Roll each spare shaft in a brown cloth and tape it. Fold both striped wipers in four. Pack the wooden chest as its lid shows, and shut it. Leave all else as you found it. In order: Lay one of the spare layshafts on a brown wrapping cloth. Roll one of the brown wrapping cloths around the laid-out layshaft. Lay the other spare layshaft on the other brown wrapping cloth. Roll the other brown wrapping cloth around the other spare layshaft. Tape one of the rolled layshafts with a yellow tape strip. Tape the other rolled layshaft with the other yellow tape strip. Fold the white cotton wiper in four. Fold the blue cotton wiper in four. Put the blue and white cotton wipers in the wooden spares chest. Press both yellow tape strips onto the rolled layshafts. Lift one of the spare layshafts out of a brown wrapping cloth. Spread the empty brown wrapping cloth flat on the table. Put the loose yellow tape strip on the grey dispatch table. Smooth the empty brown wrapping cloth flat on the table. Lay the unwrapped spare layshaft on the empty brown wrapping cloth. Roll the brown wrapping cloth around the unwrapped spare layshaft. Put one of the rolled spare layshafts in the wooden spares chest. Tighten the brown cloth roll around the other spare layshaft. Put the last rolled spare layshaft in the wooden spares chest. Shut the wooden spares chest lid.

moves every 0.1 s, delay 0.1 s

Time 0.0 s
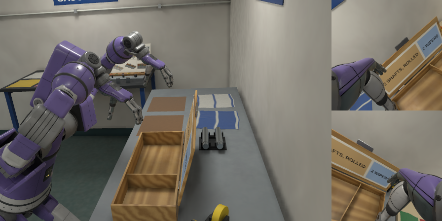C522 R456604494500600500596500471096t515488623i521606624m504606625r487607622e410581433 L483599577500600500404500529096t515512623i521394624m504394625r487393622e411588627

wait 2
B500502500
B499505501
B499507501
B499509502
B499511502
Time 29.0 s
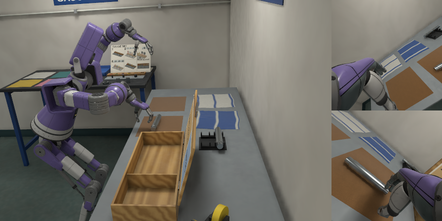C522 R455677656501600495599498489050t515514625i521579625m504579625r488580621e411622589 L454600766500600500401500511096t515512623i521394624m504394625r487393622e374588803

R489514485504500499500
R492512489503500499500
R495508493
R498504497
R499502499500500500500
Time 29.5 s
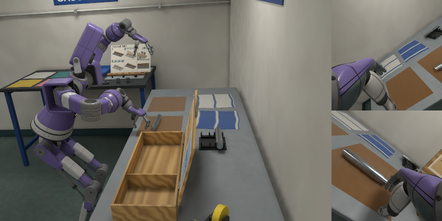C522 R451682650503600499599497489050t515514625i521579625m504579625r488580621e403627580 L454599766500600500401500511096t515512623i521394624m504394625r487393622e374588803

hold
hold
Rt500503500i500497500m500497500r500497500
Rt500505500i500492500m500492500r500492500
Ri500495500m500495500r500495500
Rt500505500i500495500m500495500r500495500
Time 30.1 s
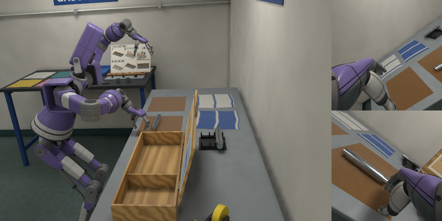C522 R451683649503600499599497489041t515518625i521573625m504573625r488574622e402627580 L454600766500600500401500511096t515512623i521394624m504394625r487393622e374588803

Rt500505499i500496500m500496500r500496500
Rt500505499
Rt500504499i500498500m500499500
Rt501512498i500494499m500497499
Rt500499500i500499500m499500500
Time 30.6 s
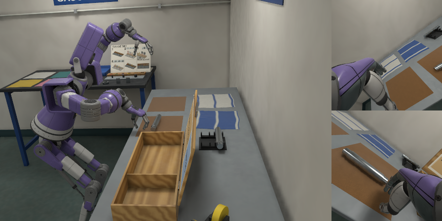C522 R451682650503600499599497489029t515526624i521568625m504570625r488570621e402627580 L454599766500600500401500511096t515512623i521394624m504394625r487393622e374588803

Rt500506499i500496499m500497499
Rt499495501i500503500m500501500
Ri500502501
Ri500503501m500501501
hold
L500501501
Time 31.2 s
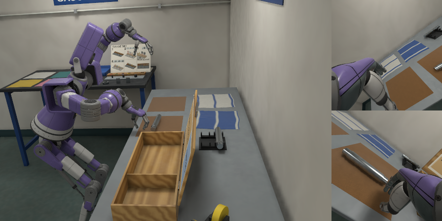C522 R451682650503600499599497489030t515525624i521569626m504569625r488570621e402627580 L454599766500600500401500511096t515512623i521394624m504394625r487393622e374588803

L500504505499498500500
L500508509498496501500
L500512514498494502500e496509506
L501517518497493502500e494512507
L501522520496491502500e494517509
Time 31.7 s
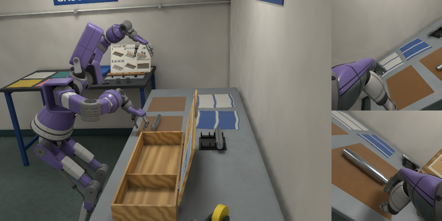C522 R451682650503600499599497489030t515524624i521569626m504569625r488570621e402627580 L454603771498600497400499504096t515512623i521394624m504394625r487393622e374590805

L501528521495490503500e495522511
L501532520495490504500e496525511
R500500500 L502538517494490504500e498530511
L503543512493490505500e501533510
L504546505493490505500e504534508
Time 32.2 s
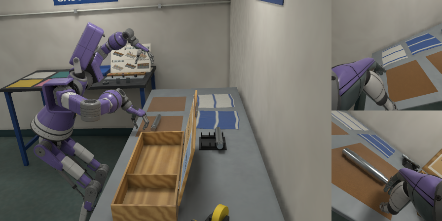C522 R451682649503600499599497489030t515524624i521569626m504569625r488570621e402627580 L454620780495599486401493487096t515512623i521394624m504394625r487393622e371603810

L506548497494492506500e508535506
L508551488494494506500e512537504
L509550479495496505500e519536500
Re501501500 L509547468496498505500e523536496
L509543459496500504500e527535493
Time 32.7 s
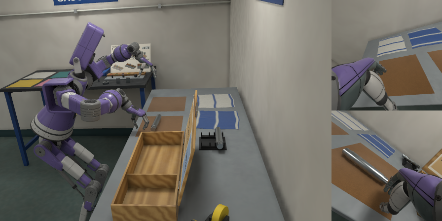C522 R451682649503600499599497489030t515524624i521569626m504569625r488570621e402627580 L458645774488596474404482477096t515512623i521394624m504394625r487393622e376621813

L510537450498503503500e534528488
L508535444499504502500e535524485
L507527440501506500500e536517483
L503522438502507499500e538512479
L500517438504508497500e539506476
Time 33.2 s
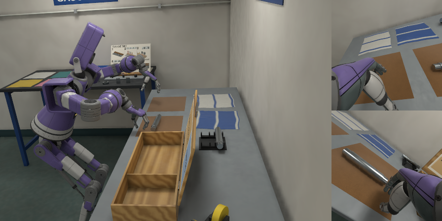C522 R451682650503600499599497489030t515524624i521569626m504569625r488570621e402627580 L463663744482595474404478485096t515512623i521394624m504394625r487393622e398636805

L497513441504508495500e535501477
L494509446505508494500e533495476
L492507451506508494500e531492476
L491505455506508493500e529488474
L490504461506508493500e525486476
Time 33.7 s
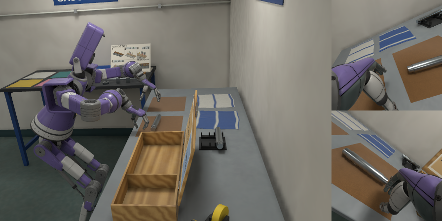C522 R451682649503600499599497489030t515524624i521569626m504569625r488570621e402627580 L462668719488598485401487496096t515512623i521394624m504394625r487393622e413635795

L490503468506508493500e521485477
L491503473505507493500e517485480
L493502479505506493500e514486482
L493501484504505494500e510487487
L495501488503503496500e508489489
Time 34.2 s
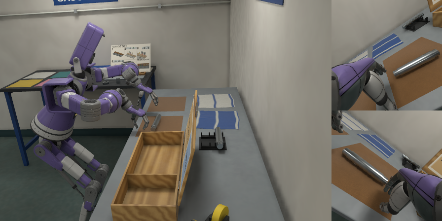C522 R451682649503600499599497489030t515524624i521569626m504569625r488570621e402627580 L458670704500600497400500509096t515512623i521394624m504394625r487393622e425626783

L496501492502502497500e505491493
L498501495502502498500e504495494
L499500498e501496499
Le500499500
hold
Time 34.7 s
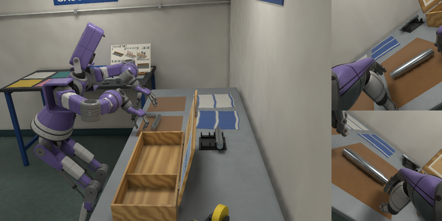C522 R451682649503600499599497489030t515524624i521569626m504569625r488570621e402627580 L458670702503600500401503511096t515512623i521394624m504394625r487393622e427624780

hold
L500501499t500499500i500501500m500501500r500501500
R500500500 L500502499t500494501i500506501m500507500r500507500
R501501500 L500504499t500489501i500511501m500512500r500512500
R501502500 L500505499t500485501i500514501m500512500r500512500
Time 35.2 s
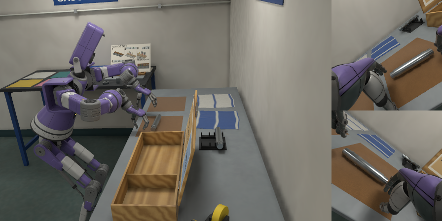C522 R451682649503600499599497489030t515524624i521569626m504569625r488570621e402627580 L458671701502600500401502511095t515508624i521399625m504398625r488397622e427624780

R500503500 L500506498t500487500i500512500m500512500r500512500
R500503500 L500507497t500488500i500511500m500512500r500512500
R500502500 L500508498t500487500i500511500m500512500r500512500
R500502500 L500508498t500487500i500512500m500512500r500512500
R500503500 L500508499499500500500t500489500i500512500m500512500r500512500
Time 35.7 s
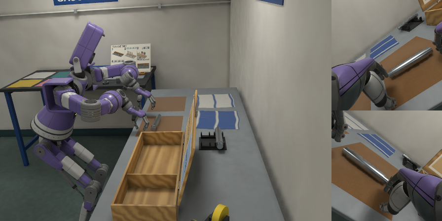C522 R452684649503600499599497489030t515524624i521569626m504569625r488570621e403628580 L458674700502600500401502511055t515488624i521418626m504417625r488417622e427626779

R501503500 L500508499t500491500i500511500m500512500r500511500
R501502500 L500508499t500498500i500506500m500505500r500505500
R500502500 L500508499t500498500i500503500m500504500r500504500
R500503500 L499508499t500501500i500501500m500501500
R500503500 L499508499t500494499i500504499m500503499
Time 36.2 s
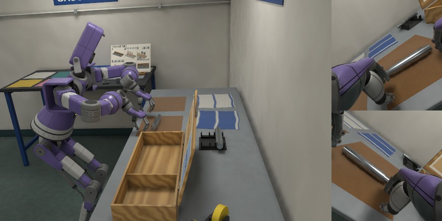C522 R452685649503600499599497489030t515524624i521569626m504569625r488570621e403628580 L458678700502600499401502511034t515479624i521430626m504430625r488429622e427628779

R501502500 L500508499t500498500i500501500m500501500
R501502500 L500508499t500495499i500502499m500501499
R500503500 L500508499t500500501i500498500m500499500
R500503500 L500508499
R500502500501500500500 L500508499
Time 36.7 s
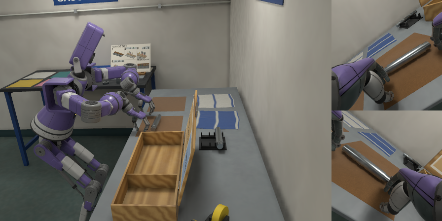C522 R452686649503600499599497489030t515524624i521569626m504569625r488570621e403629581 L458682699502600499401503511028t515475624i521432625m504431625r488430622e428631779

R501502500 L500508499
R500502499 L500508499
R500503500 L500508500t500500499
R500503500 L500507500
L500506500e501500499
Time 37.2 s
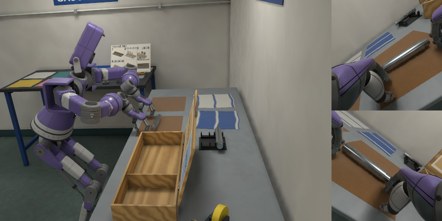C522 R452688649503600500599498489030t515524624i521569626m504569625r488570621e402630580 L457686699502600499401503511030t515475625i521431625m504430625r488430622e428633778

R500501500 L500505500
R500501500 L500503500
hold
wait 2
R500502500 L500502500
R500504500 L500504500
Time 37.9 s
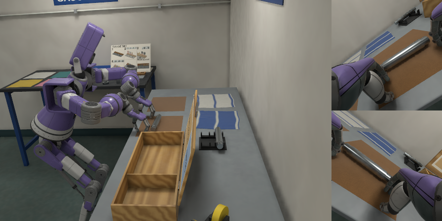C522 R452688649503600500599497489030t515524624i521569626m504569625r488570621e402631580 L457688699502600499401503511030t515476624i521431625m504430625r488430622e428634778

L500504500
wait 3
R500501500 L500501500
R500502500 L500502500
hold
hold
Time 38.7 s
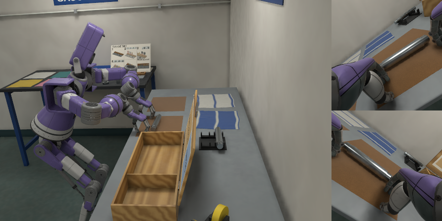C522 R452689650503600500599497489030t515525624i521569626m504569625r488570621e402631580 L457690699502600499401503511030t515475624i521431625m504430625r488430622e428634778

R500503500 L500502500t500500501
R500504500 L500503500
hold
Rt501499501
Lt500501500
hold
Rt501502501i500497500m500497500r500497500 Lt500497500i500502500m500502500r500503500
R501504499t501505500i500495500m500495500r500495500 L501504500t500495500i500504500m500504500r500505500
R502504499i500494500m500495500 L502503500r500505500
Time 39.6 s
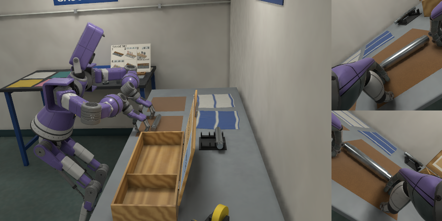C522 R452689650502600500599498489026t514525625i521567626m504567625r488567622e403631580 L457689699502600499401502511027t515474625i521432625m504432625r488433622e428635778

R503504499t501506500i500494500m500495500r500495500 L504504500t500494500i500504501m500504501r500505500
R504504499t500506500i500494500m500495500r500495500 L504503500t500495500i500504501m500504501r500505500
R504504499i500494500m500495500r500495500 L504503500t500495500i500505500m500505500r500505500
R504504499t500507500i500494500m500495500r500495500 L504503500t500494500i500507500m500506500r500505500
R504504499t500507500i500494500m500494500r500495500 L504503500t500494500i500507500m500506500r500505500
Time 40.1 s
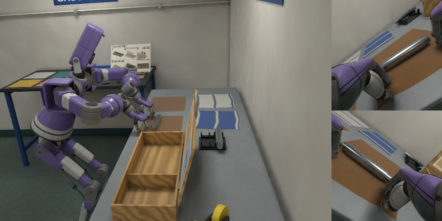C522 R453689649502600500599498489013t515531625i521558626m504559626r488560622e403631581 L459689699502600499401502511014t515468625i521439626m504439625r488440622e428634778

R504504499t500507500i500494500m500494500r500495500 L503503500t500494500i500506500m500505500r500505500
R504504499t500508499i500494499m500494499r500495500 L504503500t500494499i500507499m500506499r500505500
R504504499t500508499i500493499m500494500r500495500 L504503500t500494499i500507499m500506499r500505500
R504504499t500508499i500494499m500495500r500495500 L504503500t500494500i500506500m500505500r500505500
R503503499t500507500m500495500r500495500 Li500505499m500504500r500506500
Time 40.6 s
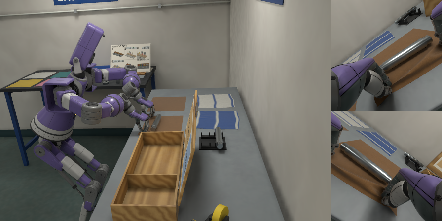C522 R455689649502600500599498489000t514539625i521550625m504550626r488552622e403631581 L460689699502600499401503511000t515462625i521448626m504448625r488448622e428635778

Rt501507500r500495500 L502503500t500494500i500505498m500505500
Rt501508499r500496500 Li500504499m500501500
R501504498t502516494i499492497m500495498 Lt501483494i499510496m500503498
Rt503529489i498486494m501492496 Lt503471488i498516493m501507496
Rt505537482i497481490m501490494 Lt504463482i497521490m501510495
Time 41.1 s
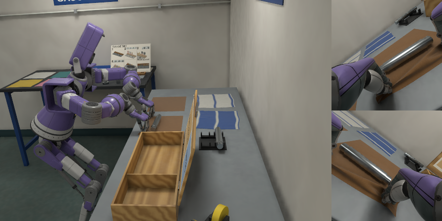C522 R455689649503600501599498489000t514541626i522548625m504547626r488547622e403631581 L461689699503600499401503511000t515461626i522450625m504450625r488453622e428634777

hold
Ri498480490
hold
hold
hold
Rt503533484
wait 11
R501501500 L501500500
R501498500 L501498500
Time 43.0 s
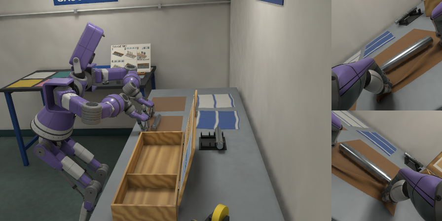C522 R455689649503600500599497489000t516544625i522550626m507547625r488547622e403631581 L461689699503600499401503511000t513459625i521451625m505451625r488453622e428635777

R501493500 L501493500
R501489499 L500489500
R501487499 L500487500
R501487500 L501488500
R501490500 L501490500
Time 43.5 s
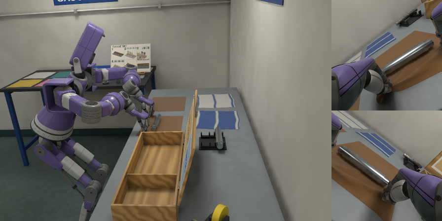C522 R456686649503600500599497489000t516544625i522550626m507547625r488547622e403629581 L461686699503600499401503511000t513459625i521451625m505450625r488453622e428633778

R501493500 L501493500e501491498
Rt499499499i499500500m497503500r500504500 L500496500e501493498
Ri499501500m496504500 Lt506466483e500498500
Rt499499499i499501500
Rt500504498i499498499m499501500
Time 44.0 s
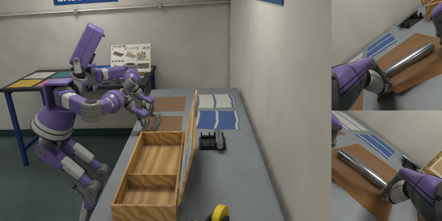C522 R456682649503600500599497489000t515542625i522551626m505549625r488550622e403628581 L461682699502600499401502511000t513459625i521451625m505450625r488453622e429630778

hold
hold
R499501500t501503499r500501500
R498503501500500501500t501496500i500505501m500506501r499507500
R497505501t500486500i501513501m500513500r500514501
R497505501500500501500t501482500i501519500m500516501r500516500
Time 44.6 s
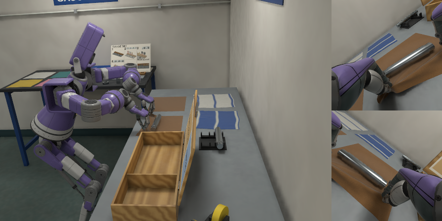C522 R456683649502600500599498489000t514542624i521552626m504551625r488552622e403628581 L461682699502600499401503511000t513459625i521451625m505450626r488453622e428630778

R497504500500500501500t500484500i500515499m500511499r501510499
R497504500500500501500m500509500r500508499
R497504500500500501500t500497500
R498504500500500501500i499500500
R499503500
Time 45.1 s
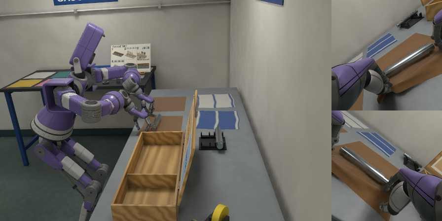C522 R454685649500600500599500489032t515523624i521571625m504569625r488570621e403629581 L461682699502600499401503511000t513459625i521451625m505450626r488453622e428630778

hold
hold
hold
R500501500
R500503500
R500505500
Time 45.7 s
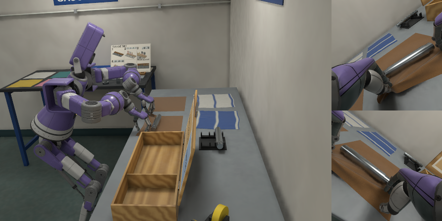C522 R454687649500600500599500489032t515523624i521570626m504570626r487571621e403630581 L461682699502600499401503511000t513459625i521451625m505450626r488453622e428630778

R500506500e501499501
R500507500
R500507500
R499507500
R500505500
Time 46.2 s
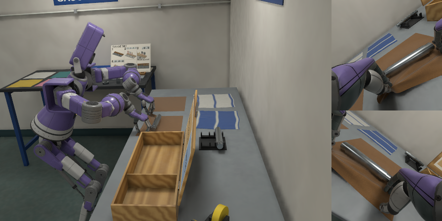C522 R454689649500600500599500489032t515523624i521570625m504570625r487571621e403630581 L461682699502600499401503511000t513459625i521451625m505450626r488453622e428630778

R499504500500500501500
hold
Ri501501500
Rt501500500
Rt501502500i501499500m500499500r500499500
R500504500t500505500i500496500m500495500r500495500
hold
R501503500i500496500m500495500r500495500 L501500500
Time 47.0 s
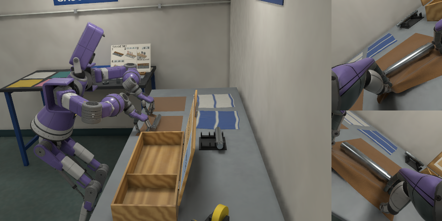C522 R454690649500600500599500489028t515525624i521568625m504567625r487568621e403630581 L461682699502600499401503511000t513459625i521451625m505450626r488453622e428630778

R501503499t501505500i500496500m500496500r500495500
R501503499i500496500
R501503499t500505500m500498500
Rt501509498i500496499m500498499r500495500
Rt502520494i499490497m500494498r500495500
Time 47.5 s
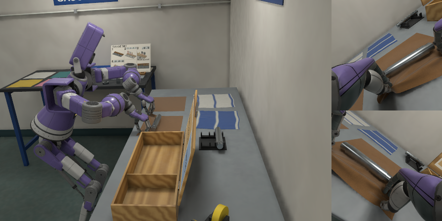C522 R454689649499600500599501489019t515529625i521563625m504563625r487562621e403630581 L461682699502600499401503511000t513459625i521451625m505450626r488453622e428630778

Rt503524491i499487496m500492498
Rt501514495i499492498m500495499r500497500
Rt500504499i500496499r500498500
Rt500501500i500498500r500498500
Rt500499501m500499501r500498500
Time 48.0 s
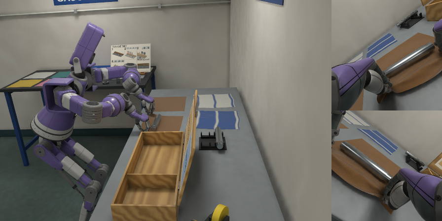C522 R454690649500600500599500489000t516543621i520557624m504557624r487556621e404630581 L461682699502600499401503511000t513459625i521451625m505450626r488453622e428630778

Rt501508497i500493498m501497499r500498500
Rt502519491i500487495m501494497r500498500
Rt503521490i499486494m501493497r500498500
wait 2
Rt503520490i500485494m500493497r500499500
hold
R500500499
R500498499t503521490m500493497r500499500
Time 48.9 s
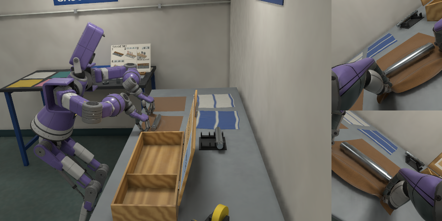C522 R454690649500600500599501489000t516543621i521556624m504555624r487552622e403630581 L461682699502600499401503511000t513459625i521451625m505450626r488453622e428630778

R501494500
R501489500i499484494m500493497
R501487500m500493497r500499500
R501487499m501493497
R501489500t503522489i500483493r500499500
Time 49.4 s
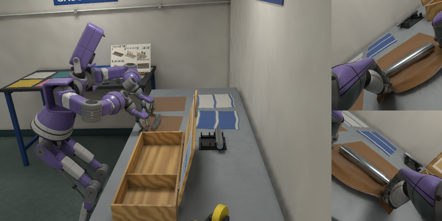C522 R455685649499600500599501489000t515544621i520556625m504553623r487551622e403628581 L461682699502600499401503511000t513459625i521451625m505450626r488453622e428630778

R501491500r500499500
R501495500
Rm500493497
hold
hold
R501499500i498483493r500499500 L501499500
